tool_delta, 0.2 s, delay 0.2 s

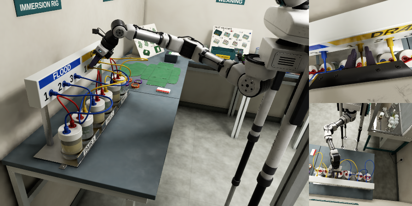R -271 392 1072, -57 82 10, 18 1 98, 26. Camera 668, 4 48 88, 100 -8 0

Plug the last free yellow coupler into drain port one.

R466497422
